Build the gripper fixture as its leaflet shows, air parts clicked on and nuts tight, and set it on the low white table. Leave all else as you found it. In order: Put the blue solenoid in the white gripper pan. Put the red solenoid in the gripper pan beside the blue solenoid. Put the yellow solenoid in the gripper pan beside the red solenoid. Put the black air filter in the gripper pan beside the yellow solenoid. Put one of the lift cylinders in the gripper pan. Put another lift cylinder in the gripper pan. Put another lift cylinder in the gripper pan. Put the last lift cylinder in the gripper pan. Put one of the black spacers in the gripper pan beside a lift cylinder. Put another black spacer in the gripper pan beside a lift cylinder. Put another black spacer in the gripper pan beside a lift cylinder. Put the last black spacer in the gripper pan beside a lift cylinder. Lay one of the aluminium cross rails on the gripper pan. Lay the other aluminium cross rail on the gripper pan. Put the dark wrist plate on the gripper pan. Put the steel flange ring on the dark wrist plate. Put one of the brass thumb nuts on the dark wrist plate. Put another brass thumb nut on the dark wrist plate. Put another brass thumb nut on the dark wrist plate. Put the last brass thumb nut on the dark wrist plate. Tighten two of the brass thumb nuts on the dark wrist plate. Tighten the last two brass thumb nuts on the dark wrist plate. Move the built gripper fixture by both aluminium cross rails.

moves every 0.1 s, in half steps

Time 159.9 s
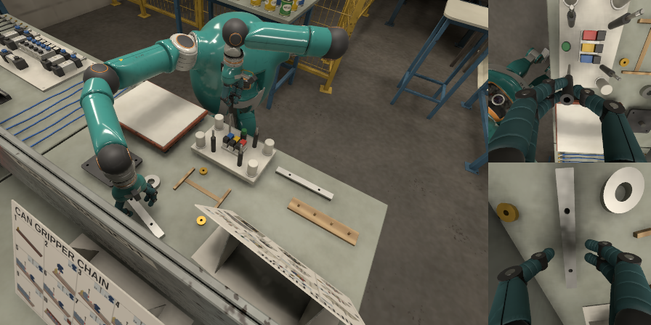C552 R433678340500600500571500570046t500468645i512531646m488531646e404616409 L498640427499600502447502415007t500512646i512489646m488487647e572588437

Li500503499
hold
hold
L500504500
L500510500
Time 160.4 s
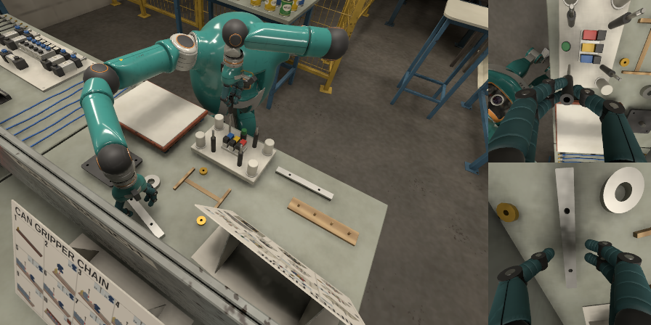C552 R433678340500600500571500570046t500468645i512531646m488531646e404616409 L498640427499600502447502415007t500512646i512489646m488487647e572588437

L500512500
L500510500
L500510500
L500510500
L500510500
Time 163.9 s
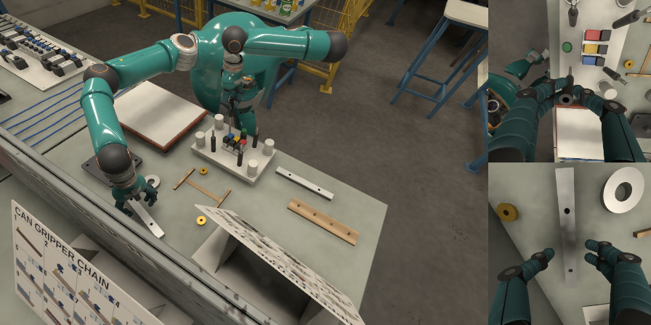C552 R433678340500600500571500570046t500468645i512531646m488531646e404616409 L498645427501600502447502415006t500512645i512489647m488487646e572591436

Lt500494498i500504498m500506498
hold
hold
L500514500
L500532500
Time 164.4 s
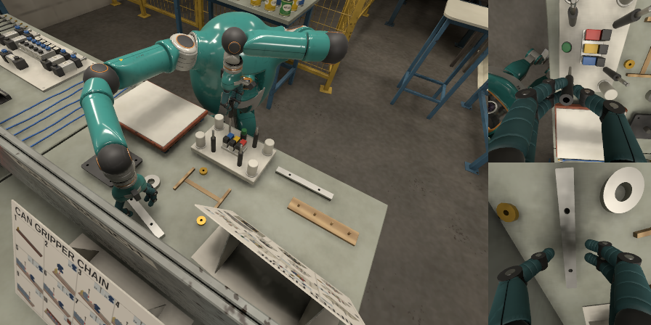C552 R433678340500600500571500570046t500468645i512531646m488531646e404616409 L498646427501600502447502415007t500512646i512489646m488487647e572591435

L502552499
L501564502
L501568502
L501564502t500492497m500507498
L501552502t500491496i500505498
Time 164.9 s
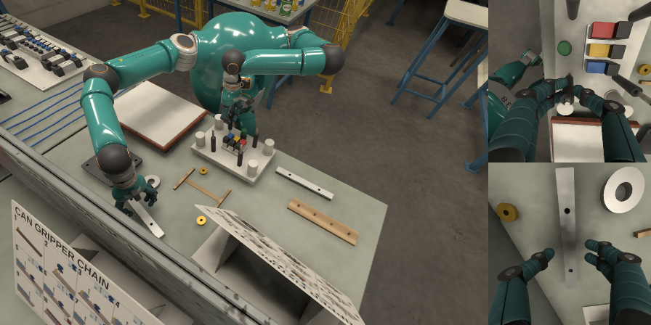C552 R433679340500600500571500570046t500468645i512531646m488531646e404616409 L498663427501600502448502415007t500513646i512489646m488488647e573600432

L499538503
L502526503
L502514503m500507497
hold
hold
L500500500
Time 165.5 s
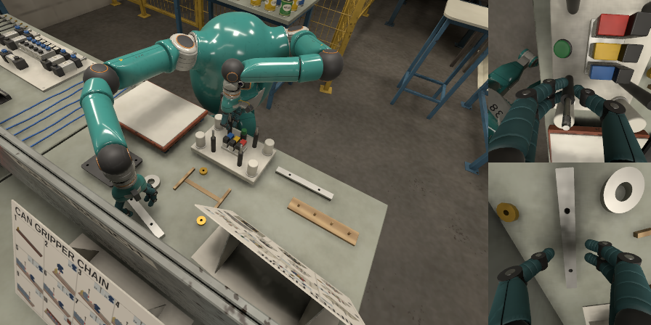C552 R433679340500600500571500570046t500468645i512531646m488531646e404616409 L498668427500600502448502415006t500513646i512490646m488488646e573603431

hold
hold
hold
L500500500
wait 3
R500502500i500499500
R497516499t500505500i500495500m500495500 Lt500496498i500502499m500503499
R497530499 Lt500501500i500499500m500499500
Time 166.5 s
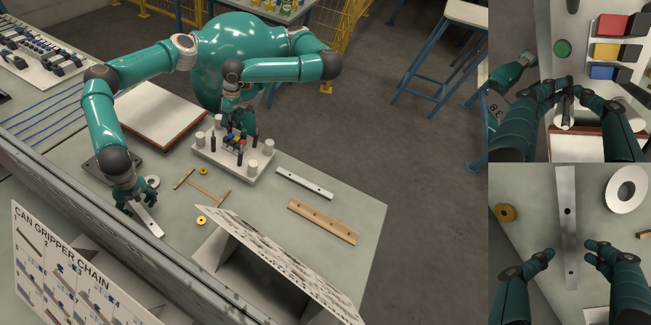C552 R433681340500600500571500570042t500470645i512529646m488529646e404617409 L498668427501600502448502415007t500513645i512489646m488488647e572603431

R498534501 Lt500502500i500498500m500498500
R500534500 Lt500503500i500497500m500497500
R500524500t500506499i500495499m500496499 Lt500504500i500496500m500496500
R500514500t500502500i500499500m500499500 Lt500506500i500493500m500493500
Rt500500501 Lm500495500
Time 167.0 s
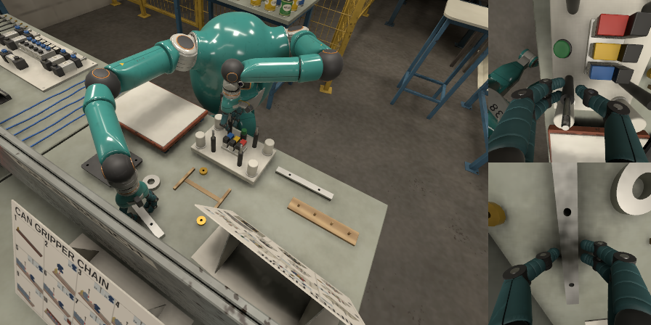C552 R433687340500600500571500570032t500476645i512524646m488525646e404620409 L498668427501600503448502415019t500519646i512484646m488482647e572603431

Rt500498501 Li500495500
hold
Rt500498500 Lt500501500
Rt500504500i500496500m500497500 L500498500t500504500i500496500m500496500
R497502499t500512500i500489500m500489500 L501482502t500511500i500489500m500489500
Ri500489500 L501462502
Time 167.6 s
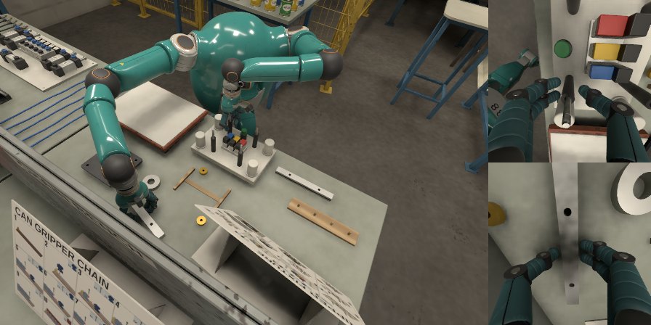C552 R432687340500600500571500570028t500477646i512522646m488522646e404620409 L498667427501600503448503415030t500524646i512477646m488477647e573602432

Rt500506500i500490500m500489500 L500438500t500508500
R500502500500500500500t500505498i500497499m500497499 L504420495
R500504500t500515494i500490496m500491496 L523406483498500501500
Rt500524488i500484493m500485493 L545408466
Rt500526487i500481492m500481492 L573444446
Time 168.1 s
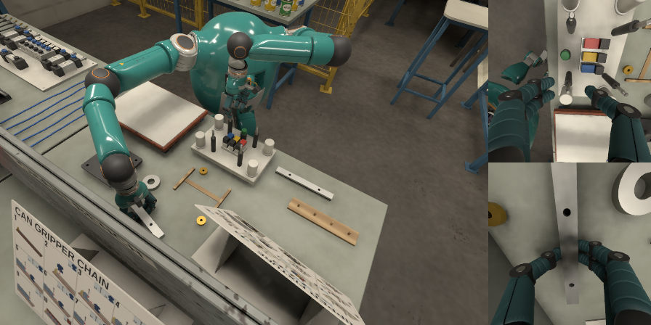C552 R432687340500600500571500570019t500482646i512518647m488518646e404620409 L504645423500600501447501415046t500532646i512469646m488469647e577592436

Rt500526487i500480492m500480492 L593488433500498500500
L602516425
R500500500i500480492 L600526424
R501488502 L601528426499500498500
R505472504 L601528426
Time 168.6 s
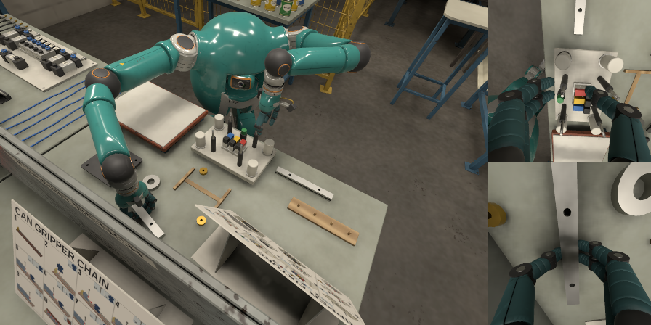C552 R432687340500600500571500570018t500483645i512518647m488518646e404619409 L530648404500600502448501414046t500532646i512469646m488469647e596599439

R520460516497498499500 L601528426
R537458534500496500500 L601528426
R552454549500494500500 L600530429497498499500e524518507
R566452557500492500500 L596536431
R574452567500492500500 L582550438
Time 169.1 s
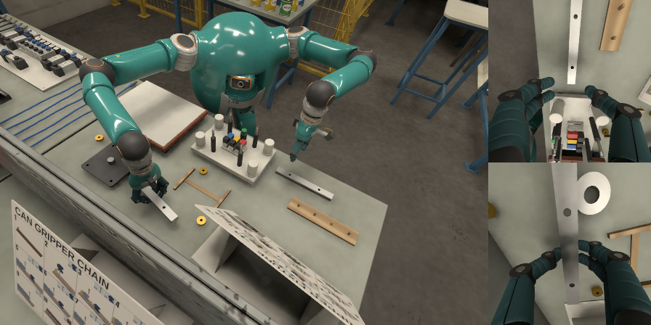C552 R444675350500600499568501573018t500483645i512518647m488518646e400614412 L558656384500600501449501414046t500532646i512469646m488469647e604606442

R580450570502492499500 L569566451
R580448570502492499500 L545572466
R581450572503492501500e519476494 L528570480
R581450572501492502500 L511560491
R580448570500490500500 L503546496
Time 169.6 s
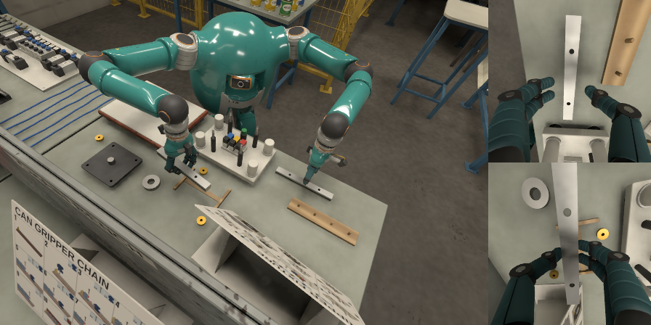C552 R466661370499600499562501578018t500483645i512518647m488518646e403608411 L570674375500600501449500414046t500532646i512469646m488469647e606616441

R580450570502490499500 L500530500
R580450570502492499500 L500516500
R576452568502492499500 L500508500
R571458561500492500500
R563468552500494500500
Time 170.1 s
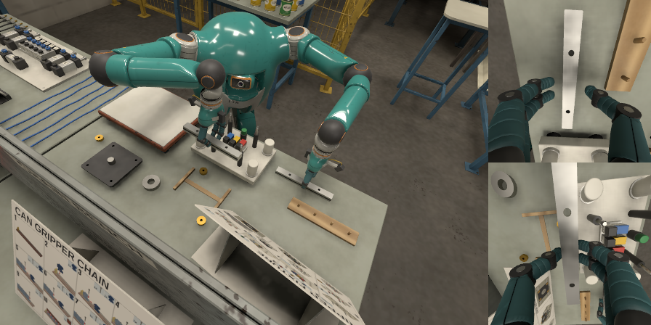C552 R487648388500600499555501583018t500483645i512518647m488518646e415603405 L570678375500600500449500414046t500532646i512469646m488469647e606618441

R553478546502494499500e542482486
R537496534e531490490
R523512521500498500500e518500492
R511516508e509504495
R503512501e502502499
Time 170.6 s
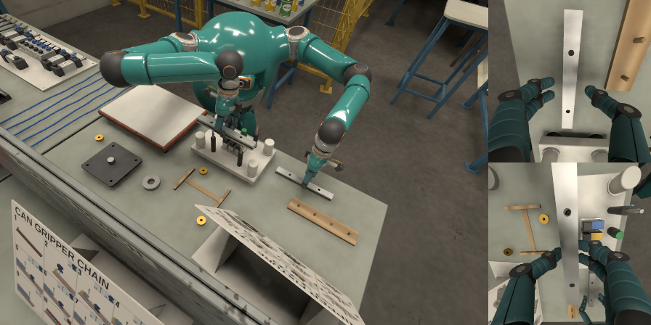C552 R496648397500600499553501585018t500483645i512518647m488518646e423601402 L570678375500600500449500414046t500532646i512469646m488469647e606618441

R500504500
hold
hold
R500500500
hold
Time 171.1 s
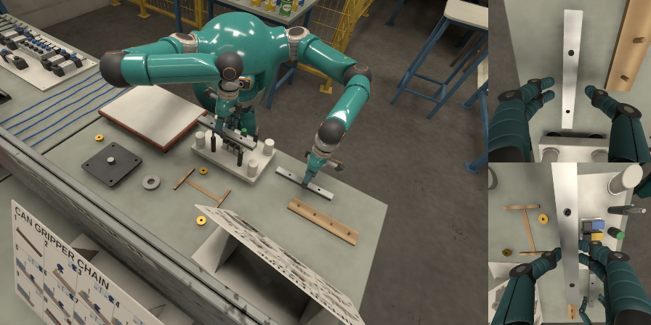C552 R497648397500600499553501585018t500483645i512518647m488518646e422601402 L570678375500600500449500414046t500532646i512469646m488469647e606618441

R503500498503500498500
R508500498
R506502499503500496500
R502504499
R500502500500500500500
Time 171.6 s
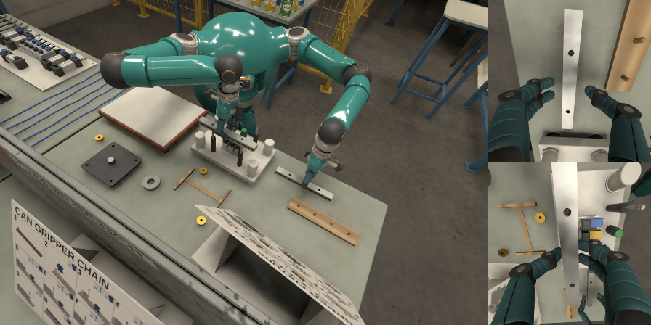C552 R498649396502600501553498585018t500483645i512518647m488518646e422602402 L570678375500600500449500414046t500532646i512469646m488469647e606618441

R500500500
hold
hold
R500502500
R501504497499500503500
R501508497
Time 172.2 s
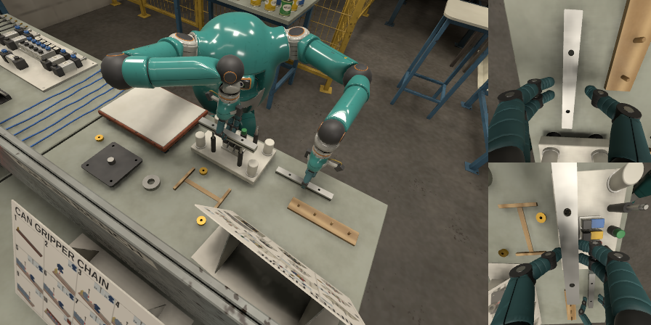C552 R498650396501600501553499585018t500483645i512518647m488518646e423602402 L570678375500600500449500414046t500532646i512469646m488469647e606618441

R500508500
R498510501
R500508500
R500508500
R500510500
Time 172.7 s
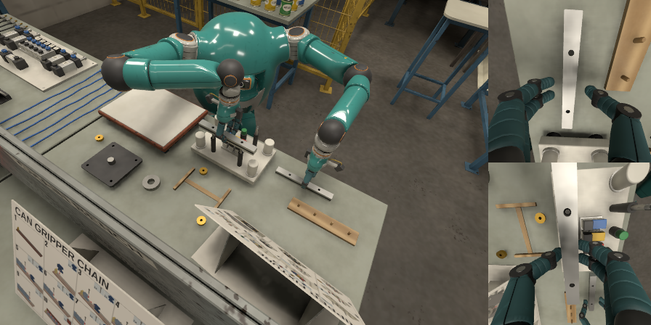C552 R498653396500600501553499585018t500483645i512518647m488518646e423603401 L570678375500600500449500414046t500532646i512469646m488469647e606618441

R500510500
R500508500
R500506500
hold
hold
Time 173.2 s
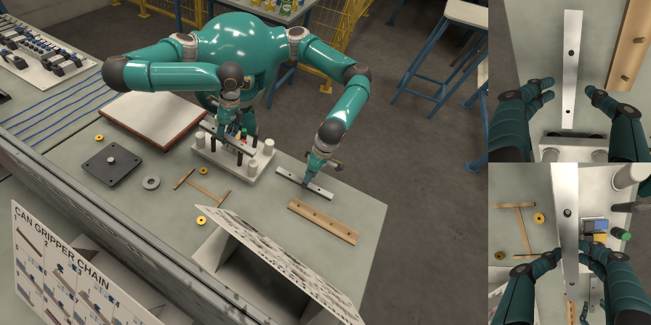C552 R498654396500600501553499585018t500483645i512518647m488518647e423604401 L570678375500600500449500414046t500532646i512469646m488469647e606618441

hold
R501518502
R501536502
R500532500 L500500500
R500516500t500524489i500479491
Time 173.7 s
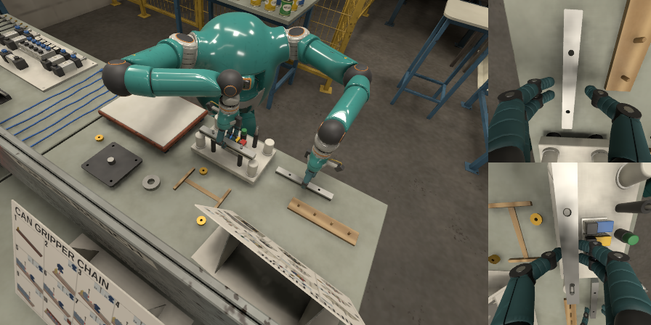C552 R498660396500600501553499585018t500483645i512518647m488518646e423607401 L570678375500600500449500414046t500532646i512469646m488469647e606618441

hold
hold
hold
Rt500519492i500484494m500485494 L495514503t500496500i500504500m500504500
R500500500t500507498i500494498m500495498 L491526505t500495500m500505500
Rt500499500i500501500m500501500 L493532504t500495500i500504500m500505500
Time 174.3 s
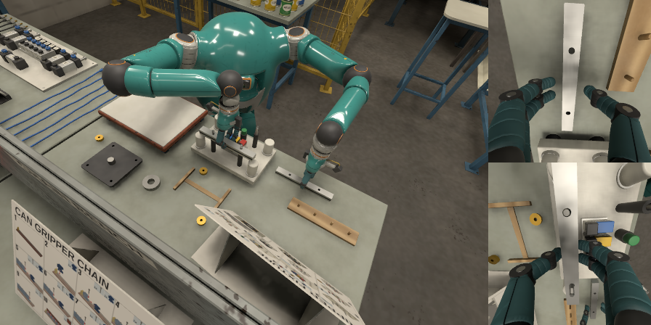C552 R498660396501600501553499585019t500482645i512518647m488518646e423607401 L569681376500600500449500414041t500530646i512472646m488472647e606619441

Rt500498500i500502500m500502500 L498530501t500496499
Rt500497500i500503500m500503500 L500522500t500491498i500507499m500507499
Rt500496500i500504500m500504500 L500512500498498501500t500499500i500501500m500501500
Rt500493500i500506500m500506500
Rm500504500 L500502500500500500500t500504501
